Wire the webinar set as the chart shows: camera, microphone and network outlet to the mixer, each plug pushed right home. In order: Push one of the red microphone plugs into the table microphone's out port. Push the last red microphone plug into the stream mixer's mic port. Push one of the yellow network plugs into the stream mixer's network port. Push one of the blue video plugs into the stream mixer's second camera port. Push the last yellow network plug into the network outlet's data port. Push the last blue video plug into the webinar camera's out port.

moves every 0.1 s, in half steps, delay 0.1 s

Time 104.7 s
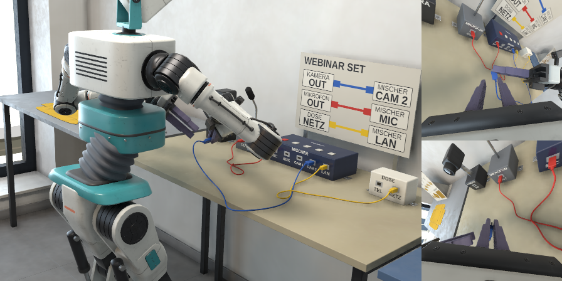C516 R507638743489567574550568446010e541606624 L491632741578560481540429442034e367612764

R499498513501512506500
R500498507501506503500
hold
hold
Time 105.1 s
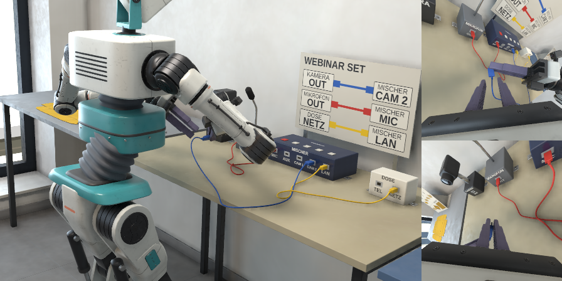C516 R507637746494566575540571442010e539609628 L491632741578560481540429442034e367612764

R498500499
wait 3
R498500499
hold
hold
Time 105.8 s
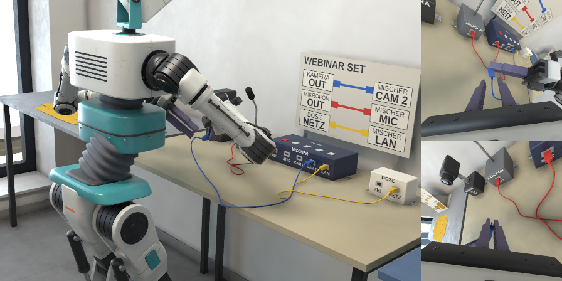C516 R506637746493566575540571442010e539610628 L491632741578560481540429442034e367612764

hold
L515508498
L531518496501500498500
L537522495
L534520495
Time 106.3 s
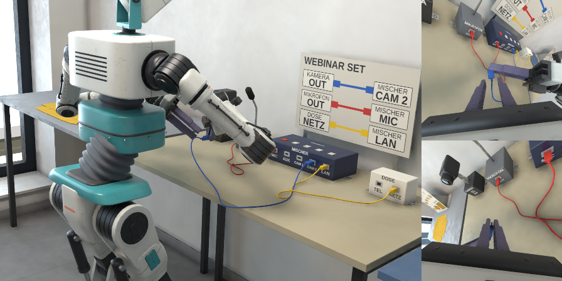C516 R506637746494566575540571442010e538610628 L494634741578559481540429442034e370615763

L525516497
L515510498
L508506498
hold
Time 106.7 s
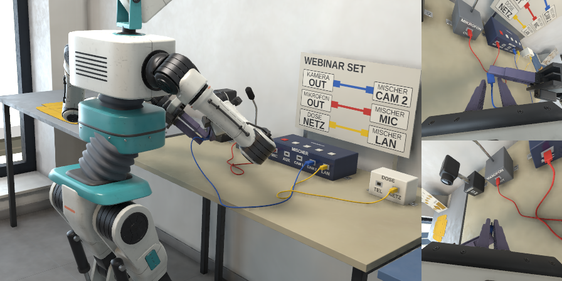C516 R506637746493566575540571442010e539610628 L500638740578559481540429441034e375618762

hold
L497500501500500500466
hold
L500498500
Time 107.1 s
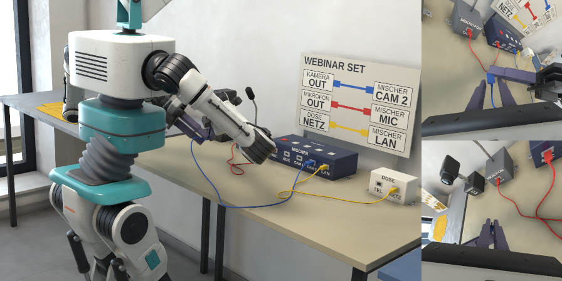C516 R506637746493566575540571442010e539610628 L500638740578559482540429441034e376619761

hold
hold
hold
hold
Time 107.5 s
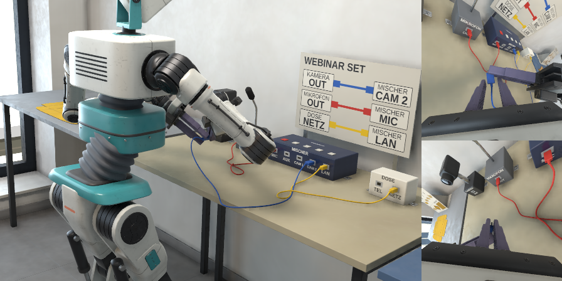C516 R506637746493566575540571442010e538610628 L500638740578559482540429441034e376619761

hold
hold
hold
R500502500500500500514
R500502500500500500510
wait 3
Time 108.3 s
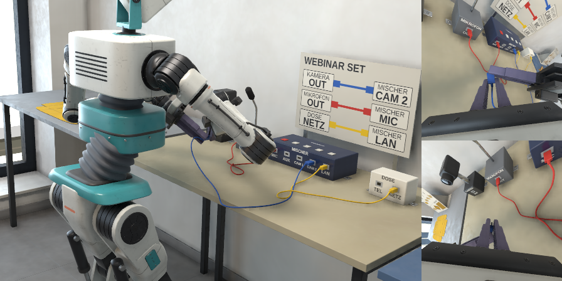C516 R506637746493566575540571442010e539610628 L500638740578559482540429441020e376619761

hold
R501496498
R504482483
R507468467 L498502506503500502500
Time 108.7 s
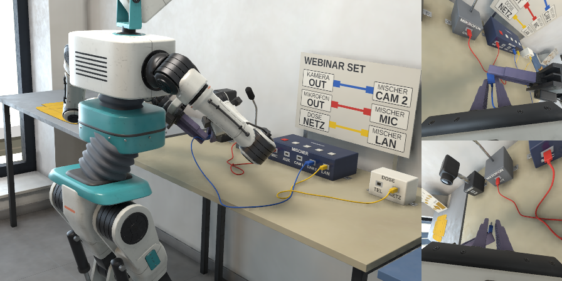C516 R506637746493566575540571442020e539610628 L501638740579559481539429441020e376619761

R506460457 L495508537512498510500
R505462456 L491514573521496516500
R503476473e514478478 L491516589525494521500
L490518591526494522500
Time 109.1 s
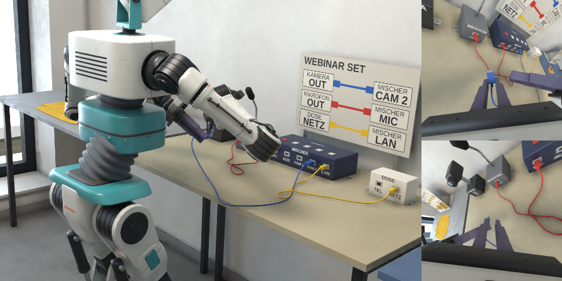C516 R507629737494565575540571442020e542605621 L500640748575565488545437436020e377616765

L488516592526494522500
L488514592528496520500
L489514591528496520500
L488514590526494522500
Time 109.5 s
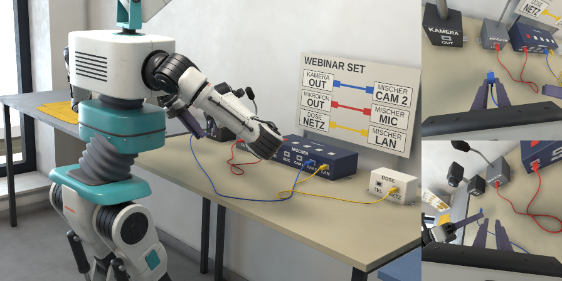C516 R508628736494566575540571442020e543604620 L497643769563577505556459428020e382611771

L488512590526494522500
L489512588526494519500
L493512586524496518500
L497514579521496516500
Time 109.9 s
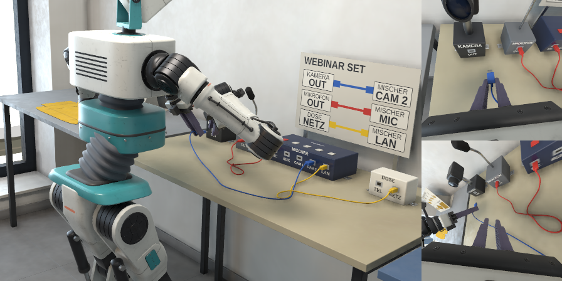C516 R508628736494566575540571442020e543604620 L495646789550583524563484424020e388608775

L507514564516496512500
L515514547512498508500
L514510530
L513506518
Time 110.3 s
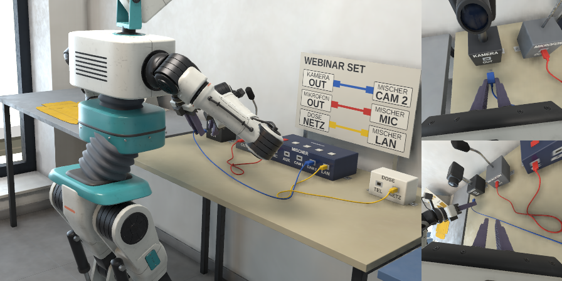C516 R508628736494566575540571442020e543604620 L496649803541584535566500425020e394606777

L516502515
L519500515
L512500510
hold
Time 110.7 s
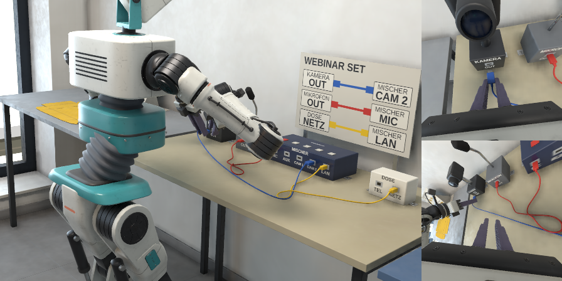C516 R508628736494566575540571442020e542604620 L499650807541584535566500425020e398606777

hold
hold
L500500500
L502500501
L506500506499498502500
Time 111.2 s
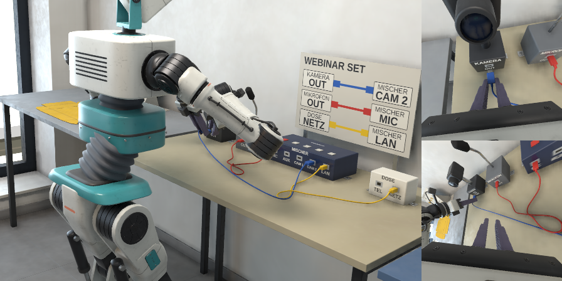C516 R508628736493566575540571442020e542604620 L500650808541584536566500425020e398606777

L511500509
L511500509
L510500506
L507500507
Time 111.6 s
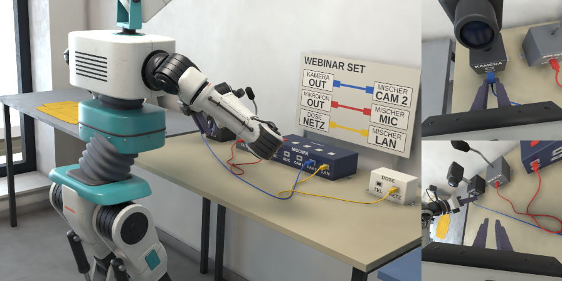C516 R508628736494566575540571442020e543604620 L502650809540585535566500425020e401605777

L507500507
L509500508
L511500509
L512500510
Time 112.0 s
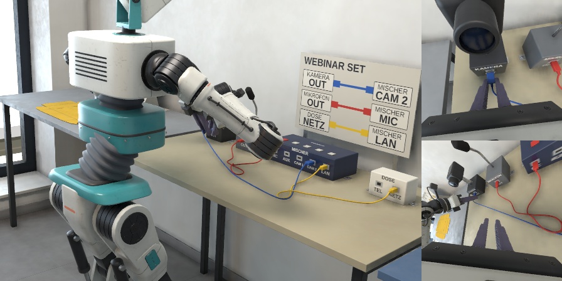C516 R508628736494566575540571442020e542604620 L503650811540585535566500425020e403605777

L513500513
L515500514
L515500514
hold
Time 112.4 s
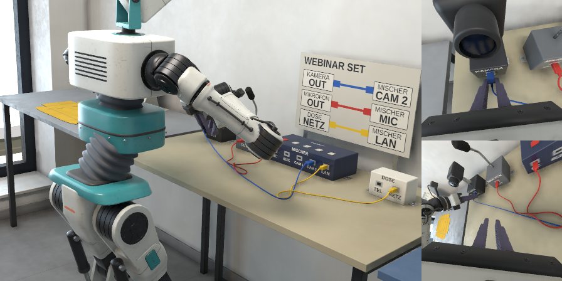C516 R507628736494566575540571442020e542604620 L504650811539585535566500425020e404604777

hold
hold
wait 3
L507500507
L502500501502500497514
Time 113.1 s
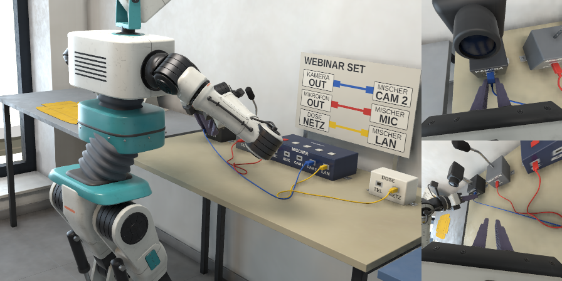C516 R507628736494566575540571442020e542604620 L504650811539585535566500425020e405604777

hold
L503500499
hold
hold
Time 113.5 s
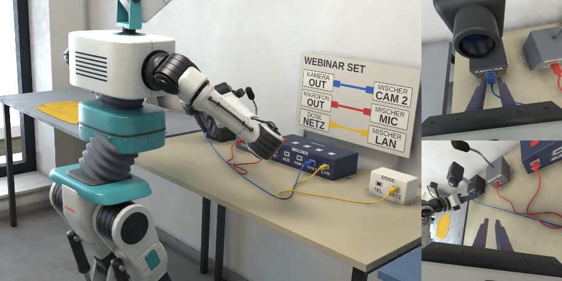C516 R508628736494566575540571442020e543604620 L504650811540585535566500425034e404605777

hold
R498500496 L497496498
R487500487 L484474488
R473500476 L470448476
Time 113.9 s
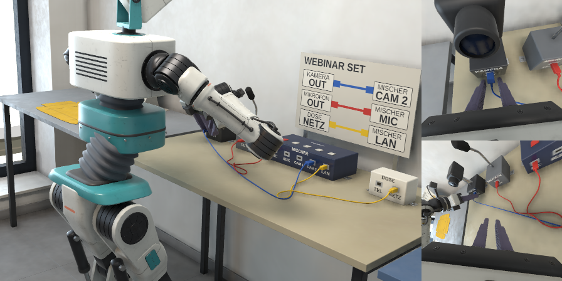C516 R507628736494566575540571442020e542604620 L504649811540584535566500425034e404605777

R466500471 L459438464
R468500472 L451438457
R480500483 L448444455
L448450455
